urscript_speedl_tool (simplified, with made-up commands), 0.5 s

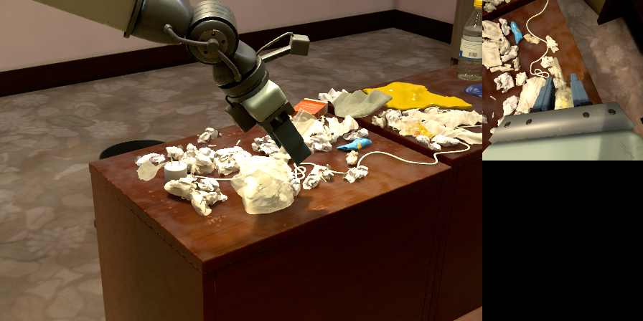R 78 396 887, 53 83 19, 37 -3 -93, 32. Camera 927, 0 43 91, 100 0 0

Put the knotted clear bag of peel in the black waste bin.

speedl(in_tool([0.000, 0.000, 0.000, 0.00, 0.00, 0.00]), a=5)
rq_move(192)
